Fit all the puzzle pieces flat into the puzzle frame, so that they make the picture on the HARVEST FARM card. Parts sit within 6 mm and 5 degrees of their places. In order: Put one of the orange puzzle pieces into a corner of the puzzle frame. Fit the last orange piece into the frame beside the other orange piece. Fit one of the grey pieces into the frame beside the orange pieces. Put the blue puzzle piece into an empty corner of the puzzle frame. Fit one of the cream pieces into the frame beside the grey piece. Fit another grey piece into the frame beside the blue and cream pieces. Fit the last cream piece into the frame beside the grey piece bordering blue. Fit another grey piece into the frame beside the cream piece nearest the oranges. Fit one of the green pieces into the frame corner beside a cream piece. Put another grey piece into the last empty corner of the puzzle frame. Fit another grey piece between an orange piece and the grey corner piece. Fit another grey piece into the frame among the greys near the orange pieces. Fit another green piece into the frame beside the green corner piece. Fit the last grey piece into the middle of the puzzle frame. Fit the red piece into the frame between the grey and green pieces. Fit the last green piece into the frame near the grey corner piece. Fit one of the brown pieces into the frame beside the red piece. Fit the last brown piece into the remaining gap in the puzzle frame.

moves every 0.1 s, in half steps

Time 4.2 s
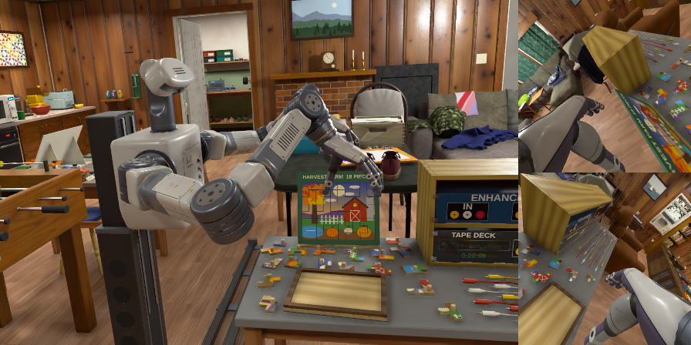C514 R554573490500600500599500484096t515488623i521606624m504606625r487607622l472604602e484563436 L566576609500600500401500516096t515512623i521394624m504394625r487393622l472396602e503573671

hold
R500496500 L500496500
R500486500e500486500 L500486500e500486500
R500472500e500472500 L500474500e498472501
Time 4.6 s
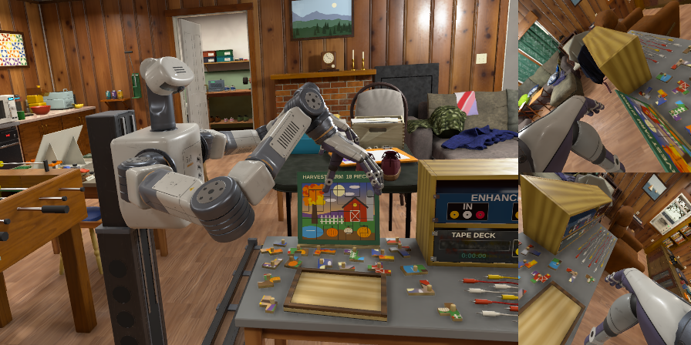C514 R554572490500600500599500484096t515488623i521606624m504606625r487607622l472604602e484562436 L566574608500600500401500516096t515512623i521394624m504394625r487393622l472396602e503572671

R500460500e500460500 L500460500e498460501
R498452501e500452500 L498450501e502454499
R498446501e501450502 L500444500e503452497
R500446500e501452502 L500448500e503452497
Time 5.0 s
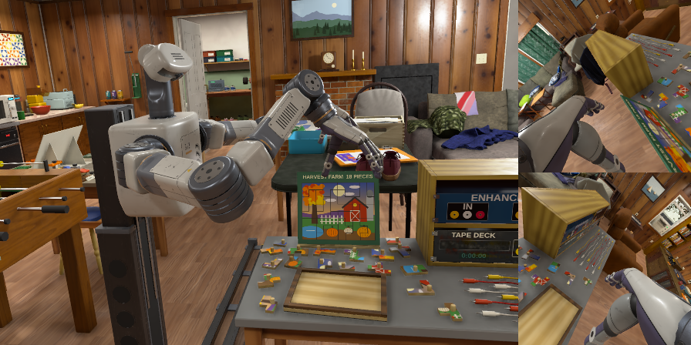C514 R554562490500600500599500484096t515488623i521606624m504606625r487607622l472604602e484553436 L566564609500600500401500516096t515512623i521394624m504394625r487393622l472396602e504562670

R502452499e501454502 L500452500e502454499
R500460500e500458500 L500460500e498458501
R500458500e500458500 L500458500e500456500
R500458500e500458500 L500460500e500458500
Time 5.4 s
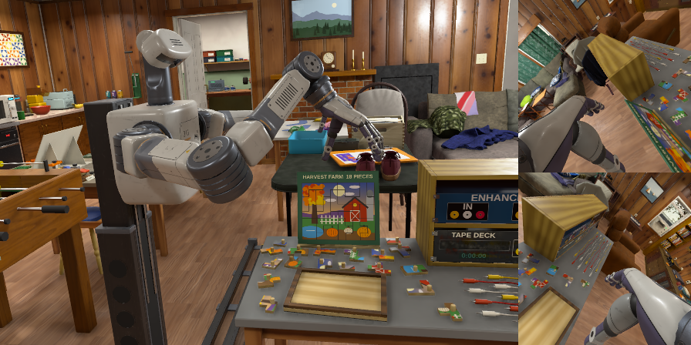C514 R554551490500600500599500484096t515488623i521606624m504606625r487607622l472604602e484543436 L566554609500600500401500516096t515512623i521394624m504394625r487393622l472396602e504553670

R500462500e500462500 L500462500e500462500
R500462500e500462500 L500462500e500462500
R500462500e500460500 L500462500e500462500
R500464500e500462500 L500464500e500464500
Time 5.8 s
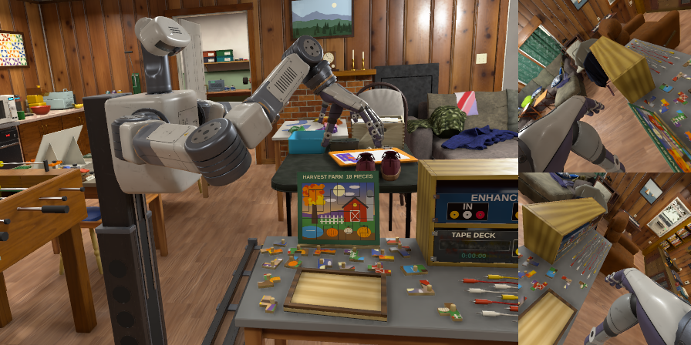C514 R554543490500600500599500484096t515488623i521606624m504606625r487607622l472604602e484535436 L566546609500600500401500516096t515512623i521394624m504394625r487393622l472396602e504545670

R500466500e500466500 L500466500e500466500
R500466500e500466500 L500466500e500464500
R500468500e500468500 L502468499e498466501
R500476500e497470497 L500476500e495468504
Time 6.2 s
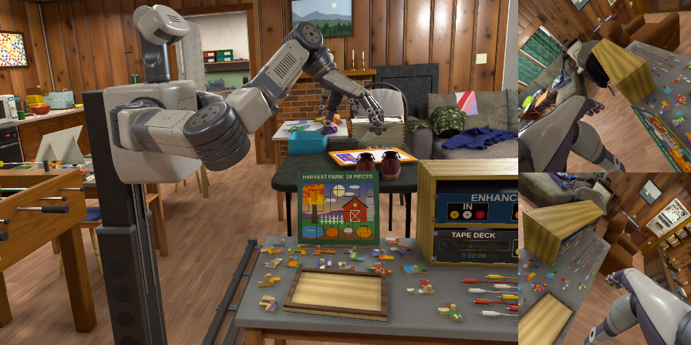C514 R554536490500600500599500484096t515488623i521606624m504606625r487607622l472604602e484528436 L566539608500600500401500516096t515512623i521394624m504394625r487393622l472396602e504538671

R500488500 L500488500
hold
hold
hold
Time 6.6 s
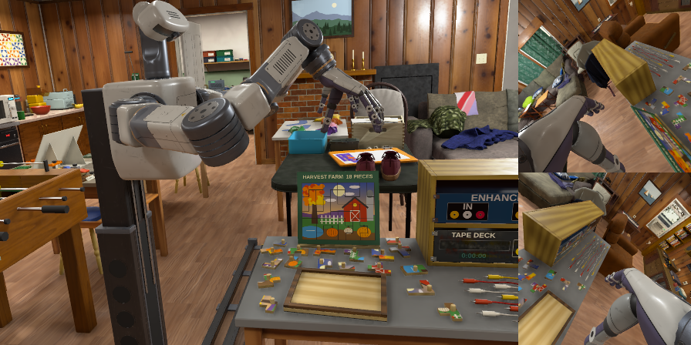C514 R554535490500600500599500484096t515488623i521606624m504606625r487607622l472604602e484526436 L566538609500600500401500516096t515512623i521394624m504394625r487393622l472396602e503535671

hold
hold
B500499505
B500498515
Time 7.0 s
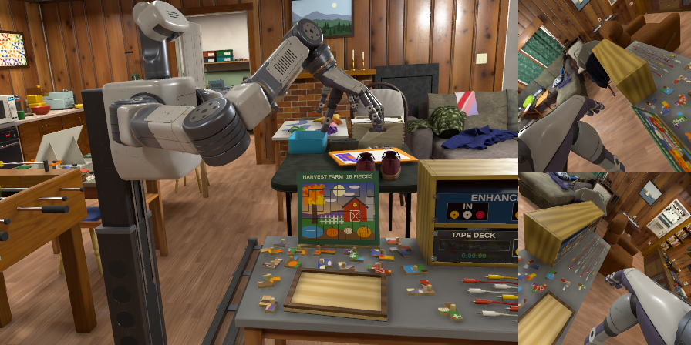C514 R554535491500600500599500485096t515488623i521606624m504606625r487607622l472604602e484526436 L565538610500600500401500515096t515512623i521394624m504394625r487393622l472396602e503535671

B500496527
B500494539
B500492549
B499491558
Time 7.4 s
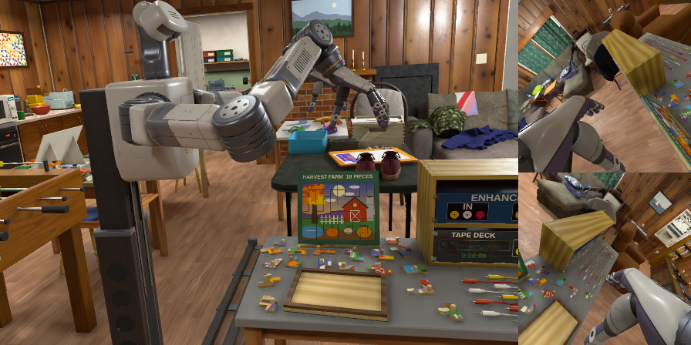C514 R561535506500600500600500497096t515488623i521606624m504606625r487607622l472604602e496526441 L558538624500600500400500503096t515512623i521394624m504394625r487393622l472396602e490535677

B499490566
B499489573
B498489578
B497489579
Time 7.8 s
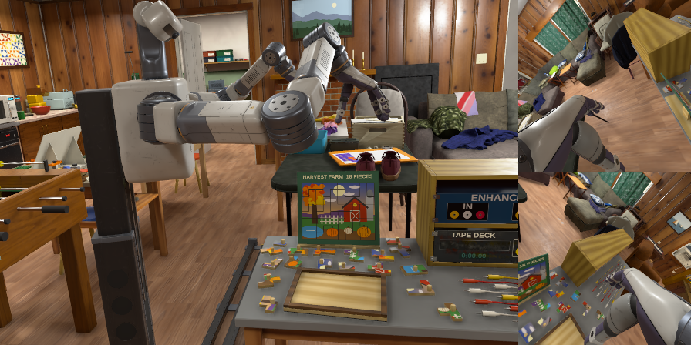C514 R568535533500600500598500519096t515488623i521606624m504606625r487607622l472604602e518526456 L539538648500600500402500481096t515512623i521394624m504394625r487393622l472396602e462535685

B496490580
B496490578
B496491577
B495492571
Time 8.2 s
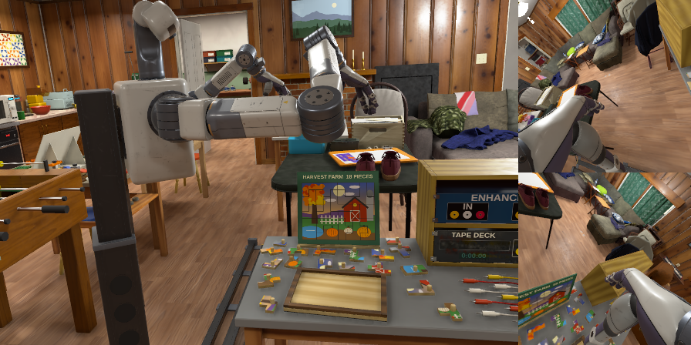C514 R567535564500600500591500541096t515488623i521606624m504606625r487607622l472604602e536526477 L512538669500600500409500459096t515512623i521394624m504394625r487393622l472396602e429535687

B496493566
B496494558
B496496549
B497497538
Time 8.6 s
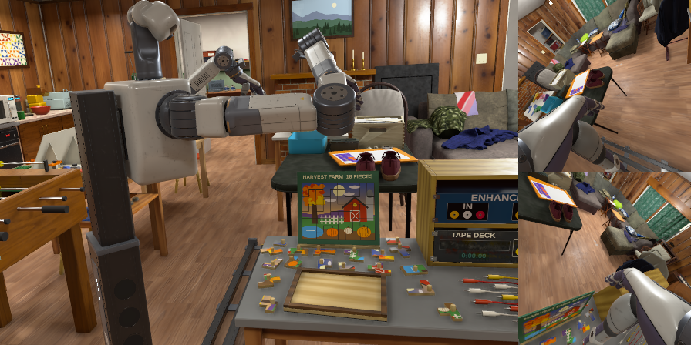C514 R561535585500600500583500555096t515488623i521606624m504606625r487607622l472604602e546526496 L490538680501600500416500445096t515512623i521394624m504394625r487393622l472396602e404535684

B498497527
B499498515
hold
hold
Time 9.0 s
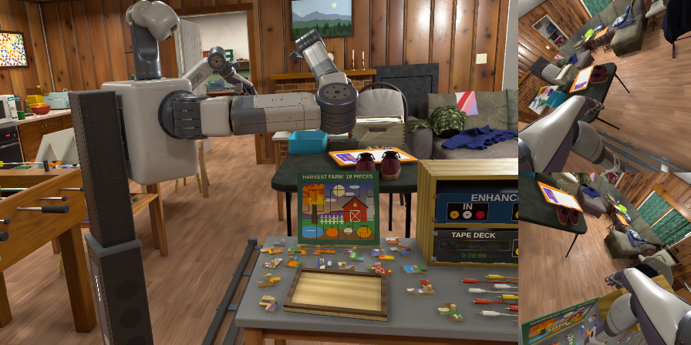C514 R560535590500600500581500558096t515488623i521606624m504606625r487607622l472604602e548526502 L485538682500600500419500442096t515512623i521394624m504394625r487393622l472396602e396535683

hold
hold
hold
Rr500499500
Ri501500500m501500500r500482501l500495503
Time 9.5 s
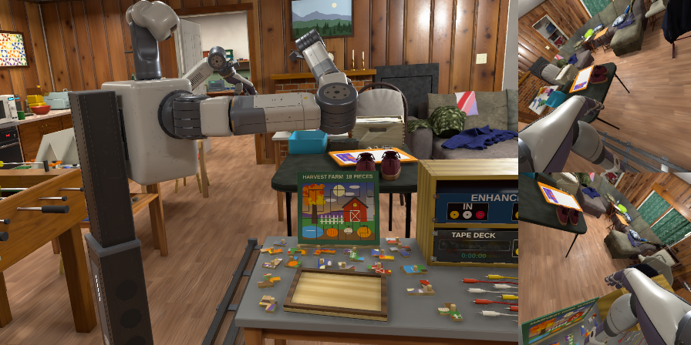C514 R560535590500600500581500558096t515488623i521606624m504606625r487607622l472604602e548526502 L485538682500600500419500442096t515512623i521394624m504394625r487393622l472396602e397535683

Ri502500500r501452490l503467506
Rm502500500r502437461l507440489
Ri502500500r502454449l507441460
Rr502480458l502468454
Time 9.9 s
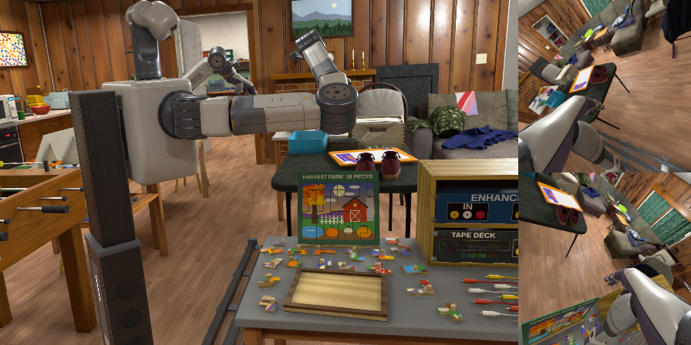C514 R560535590500600500581500558096t515488623i523605624m506606625r489542588l478546593e548526502 L485538682500600500419500442096t515512623i521394624m504394625r487393622l472396602e397535683

Rr501497482l501493468
Rl501501491
Rr500500495l501501496
R498502501501500502500r500501496
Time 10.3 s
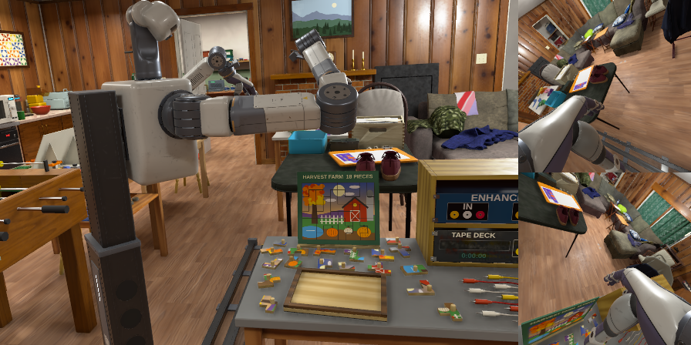C514 R560535590500600500581500558096t515488623i524605624m506606625r490539570l479539562e548526502 L485538682500600500419500442096t515512623i521394624m504394625r487393622l472396602e397535683

R494504505504500505500r500500498l500500498
R486508512509498511500r500500499l500500499
R477512519514498517500
R468514524519496523500
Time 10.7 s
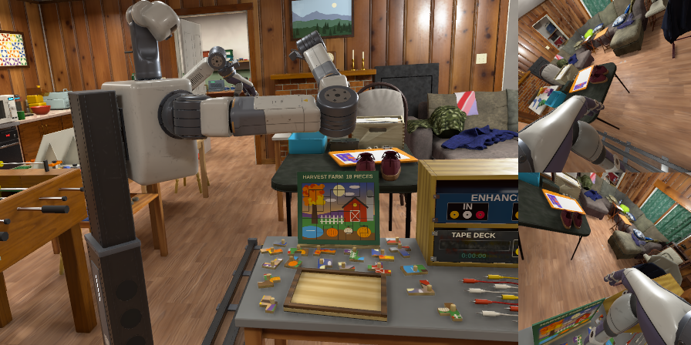C514 R557537592493600506581502559096t515488623i524605624m506606625r490540567l479539560e548528502 L485538682500600500419500442096t515512623i521394624m504394625r487393622l472396602e397535683

R459516529526498531500e498524488
R452512533529498538500e497528484
R443508535533500546500e497534490
R434502534535500554500e496540485
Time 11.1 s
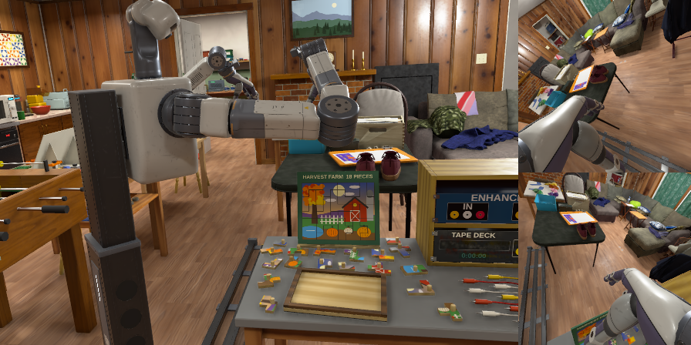C514 R546539600467591525578511561096t515488623i524605624m506606625r490540566l479539560e547534500 L485538682500600500419500442096t515512623i521394624m504394625r487393622l472396602e396535683

R432492534538502564500e493544482
R432476531540506573500e491548479
R434462524541508580500e488550479
R439448517540510589500e485554476
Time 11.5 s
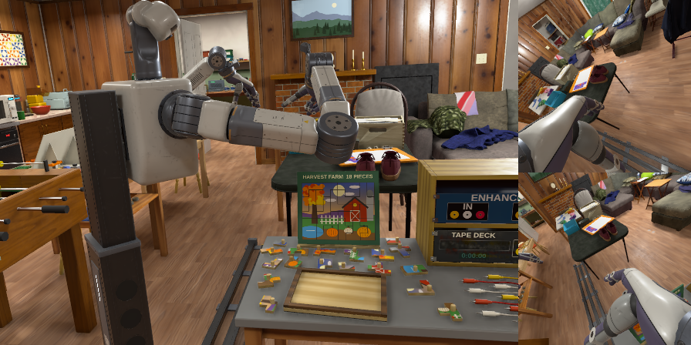C514 R530533607431554549570531565096t515488623i524605624m506606625r490540566l479539560e546544496 L485538682500600500419500442096t515512623i521394624m504394625r487393622l472396602e397535683

R452436511537512594500e484552477
R468426506535512601500e484548477
R486420502533512608500e482546479
R506420495530512613500e481546480
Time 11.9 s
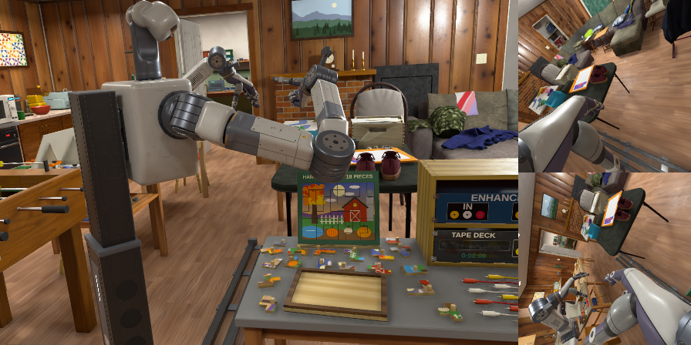C514 R522516609422483561544555571096t515488623i524605624m506606625r490540566l479539560e542554491 L485538682500600500419500442096t515512623i521394624m504394625r487393622l472396602e397535683

R525426487527510616500e478546480
R544436481525508620500e477544482
R560450478523504624500e477542485
R576470476523502627500
